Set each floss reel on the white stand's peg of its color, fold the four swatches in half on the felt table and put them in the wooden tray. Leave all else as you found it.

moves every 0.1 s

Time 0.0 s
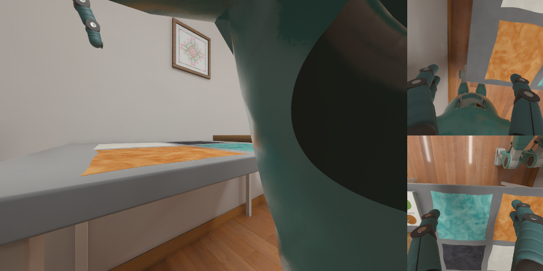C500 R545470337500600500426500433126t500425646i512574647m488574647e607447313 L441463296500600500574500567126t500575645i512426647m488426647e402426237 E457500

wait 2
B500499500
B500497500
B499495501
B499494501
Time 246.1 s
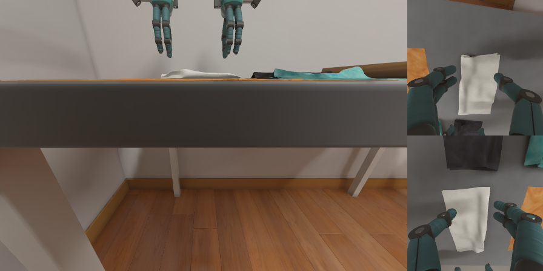C522 R518478370501600500507500400068t500457645i512541646m488542647e560437312 L470479370500600501492499600068t500543646i512458646m488459647e430436311 E500523

R502498461499501501500 L500497461
R502500458 L500499459499501500500
R502500457499502500500 L501500459499502500500
R502500458499502500500 L501500459
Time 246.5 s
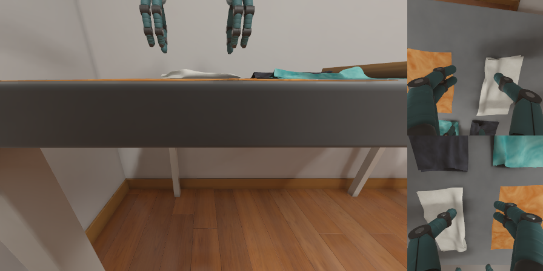C522 R519478352501600501505500400068t500457645i512542646m488542647e576434309 L471479352500600501495499600068t500543646i512458646m488459647e415434306 E500523

R502500459 L500500458499501500500
R502500459499501501500 L500499459499501500500e480493488
R502500459499502501500 L501500459499502500500
R502500458499502500500e517494490 L501500459
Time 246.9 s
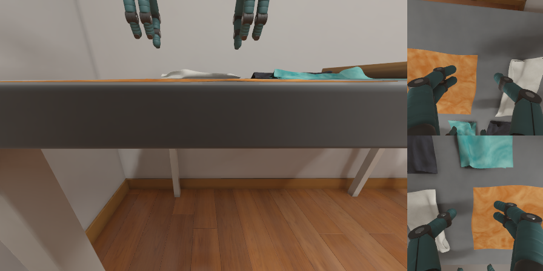C522 R520478334500600501503501400068t500457645i512542646m488542647e587433305 L471479334500600500497500600068t500543646i512458646m488459647e406431301 E500523

R502500458e514492490 L500500459499501500500
R502500458499501500500e514493490 L500500459499501500500
R502499459 L501500459499502500500
R502500463499502500500 L501501463
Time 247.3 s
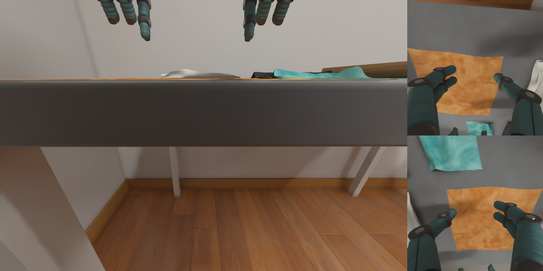C522 R521478316500600501502501400068t500457645i512542646m488542647e593429301 L472479316500600500499500600068t500543646i512458646m488458647e401429297 E500523

R501500468 L501500468500501500500
R501503474 L500503474
R501506480 L500507480499501500500
R501509487499501500500 L500509488e498499498
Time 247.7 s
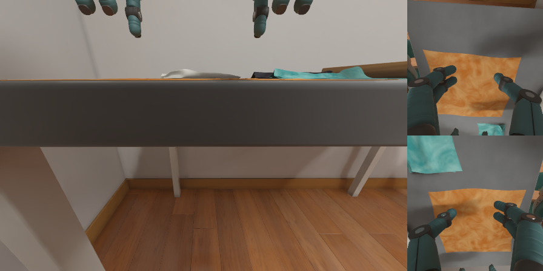C522 R522479306500600501500501400068t500457645i512542646m488542647e595428299 L472481306500600500500500600068t500543646i512458646m488458647e399428295 E500523

R500510494 L500509495
R500506498 L500506498
hold
hold
hold
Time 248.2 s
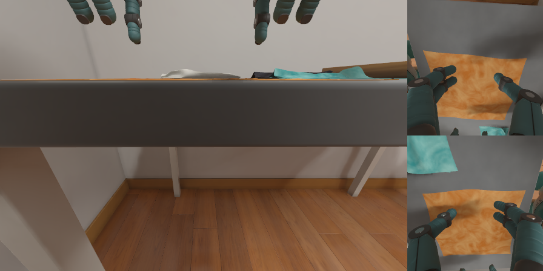C522 R522482305500600500500500400068t500457645i512542646m488542647e596429299 L472483305500600500500500600068t500543646i512458646m488458647e398428295 E500523

R500503501 L500503501
R500507501 L500507500
R501511501 L500511500
R501514501500499500500 L500514500
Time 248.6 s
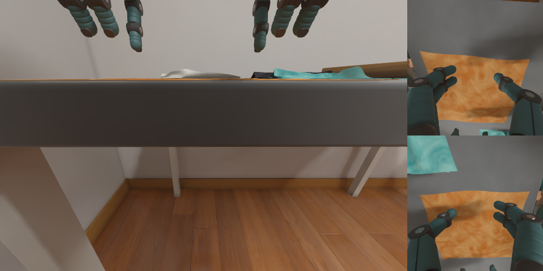C522 R522485305500600500500500400068t500457645i512542646m488542647e596430300 L472486305500600500500500600068t500543646i512458646m488458647e398430295 E500523

R501516500 L500516500500499500500
R501517500499499500500e502504501 L500518500
R500515500e501505502 L500516500
R500512500e501505502 L500513500
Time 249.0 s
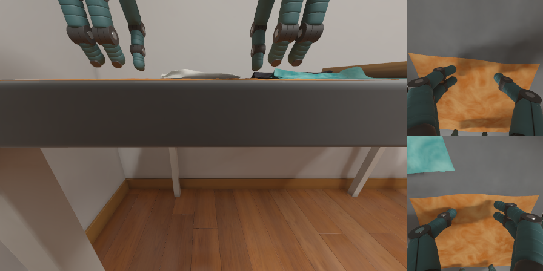C522 R522491305500600499501499400068t500457645i512542646m488542647e596433301 L472493305500600500499500600068t500543646i512458646m488458647e398433296 E500523

R500509500 L500509500
R500505500 L500505500
hold
R500501500
hold
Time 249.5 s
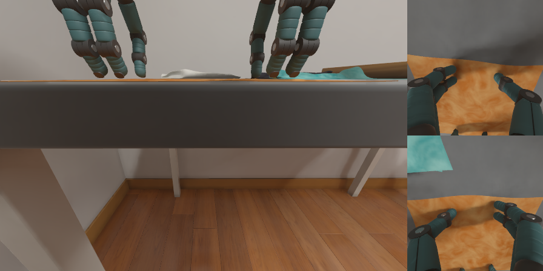C522 R522494305500600499501499400068t500457645i512542646m488542647e596434301 L472496305500600500499500600068t500543646i512458646m488458647e398434297 E500523

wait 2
R500501500 L500501500
R500503500 L500503500
R500504500 L500504500
R500504500 L500503500
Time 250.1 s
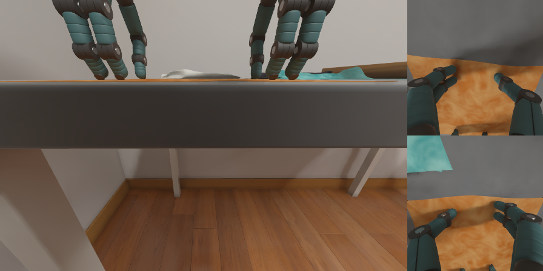C522 R522495305500600499501499400068t500457645i512542646m488542647e597435301 L472496305500600499499501600068t500543646i512458646m488459646e398434297 E500523

L500504501
R500503500 L500504501500499500500m500499500
L500503500
Rt500499501 Li500500501
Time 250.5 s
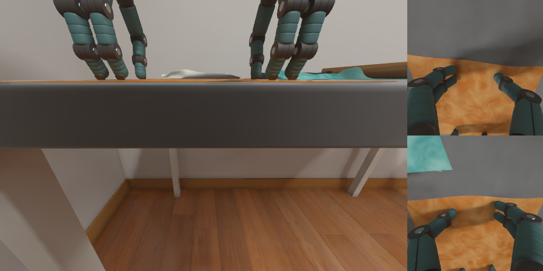C522 R522495305500600500501500400068t500457645i512542646m488542646e597435301 L472496305500600499499501600068t500543646i512458646m488458646e398435297 E500523

Ri500501500 L500503500500500500500
Lm500499501
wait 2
Rt500505500i500495500m500495500 Lt500492500i500505500m500505500
L500503500t500490500
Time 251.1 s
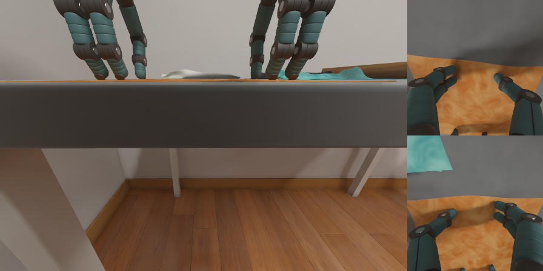C522 R522495305500600500501500400067t500457646i512541646m488542646e597435301 L472496305500600499499502600067t500543646i512459647m488459647e398435297 E500523

Ri500495500 Lt500495500
Rt500505500i500495500m500495500 Lt500495500i500505500m500505500
Ri500495500m500495500 L500502501t500495500
Rt500501500i500495500m500495500 Li500505500m500505500
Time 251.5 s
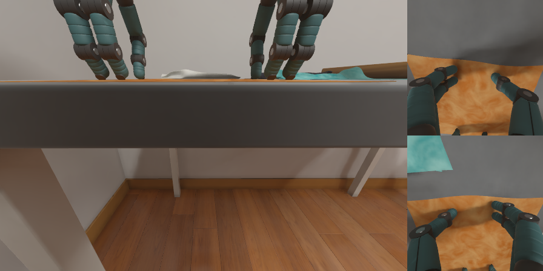C522 R522495305500600500501500400063t500458646i512537646m488539646e597435301 L472496305500600499499501600061t500538646i512460647m488460647e398434297 E500523

Ri500495500m500495500 L500503501i500505500m500505500
Rm500495500 Li500505500m500505500
Rt500506500m500496500
Rt500517498i500489498m500489498 Li500505500m500505500
Rt500528494i500481496m500481496 Li500505500m500505500
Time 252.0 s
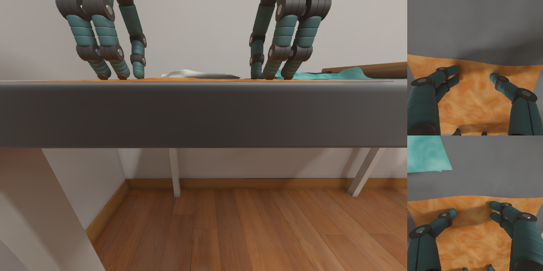C522 R522495305500600500501500400060t500458646i512534647m488535647e597435301 L472496305500600499499501600056t500536646i512463647m488463647e398434297 E500523

Rt500530492i500479495m500479495 Lt500495499i500503500m500503500
R500503499t500498502i500507502m500506502 Lt500484496i500512498m500512498
Lt500475492i500519496m500519496
Ri500516504 L500500501500500500500t500476492i500522495m500522495
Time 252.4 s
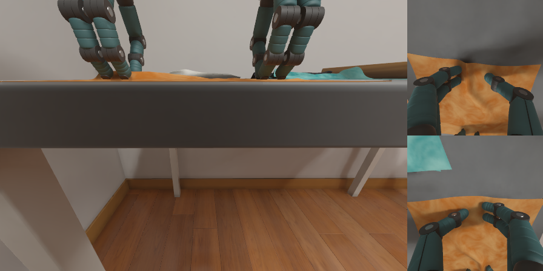C522 R522495305500600499501499400029t500477643i512523645m488524645e596435302 L472497305500600498499502600032t500521642i512472645m488470645e398435297 E500523

Rt500486503i500512502m500511502 Lt500482494i500518496m500520496
Rt500487502i500510501m500509501 Lt500488497i500513497m500514497
Rt500486502i500509501m500508501 Lt500491498i500510498m500511498
Rt500487502i500507501 Lt500493499i500509499m500509499
